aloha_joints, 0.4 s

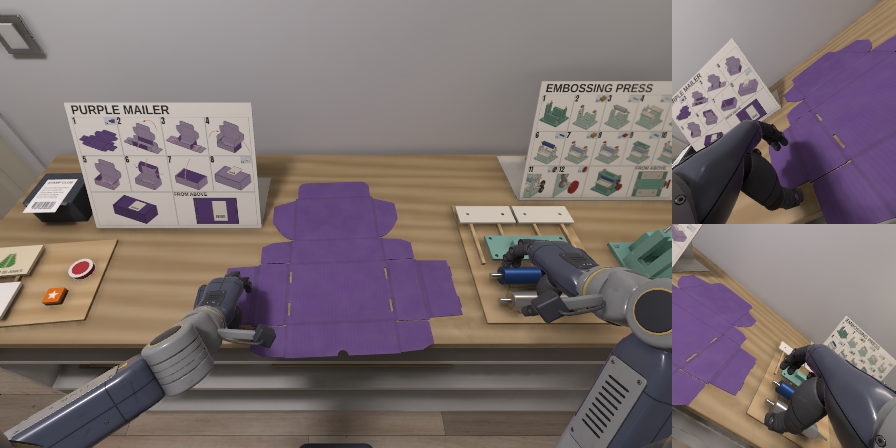R joints 72 9 -37 133 32 -98 -18, 381 -302 179, 15 3 -99, 99 4 16, 66, tips 15 6 124, 23 87 126, 6 87 125, -10 40 66, -21 39 60. L joints 89 48 -132 121 -10 -59 68, 404 187 45, 20 -2 -98, -98 -5 -20, 66, tips 15 -6 124, 23 -87 126, 6 -88 126, -10 -40 66, -22 -39 60. Torso joints 601. Base. Head 0 50. Camera 109 0 658, 64 0 -77, 0 -100 0
[1.560, 0.831, -2.299, 2.115, -0.173, -1.033, 1.190, 0.69, 0.015, -0.006, 0.124, 0.023, -0.087, 0.126, 0.006, -0.088, 0.126, -0.010, -0.040, 0.066, -0.022, -0.039, 0.060, 1.252, 0.163, -0.640, 2.318, 0.552, -1.712, -0.321, 0.69, 0.015, 0.006, 0.124, 0.023, 0.087, 0.126, 0.006, 0.087, 0.125, -0.010, 0.040, 0.066, -0.021, 0.039, 0.060, 0.601, 0.000, 0.000, 0.000, 0.000, 0.871]

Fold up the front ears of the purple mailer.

[1.571, 0.818, -2.331, 2.076, -0.211, -1.001, 1.214, 0.69, 0.015, -0.006, 0.124, 0.023, -0.087, 0.126, 0.006, -0.088, 0.126, -0.010, -0.040, 0.066, -0.021, -0.039, 0.059, 1.091, -0.190, -0.771, 2.257, 0.210, -1.347, -0.377, 0.69, 0.015, 0.006, 0.125, 0.023, 0.087, 0.126, 0.006, 0.088, 0.125, -0.010, 0.040, 0.066, -0.022, 0.038, 0.059, 0.600, 0.000, 0.000, 0.000, 0.000, 0.871]
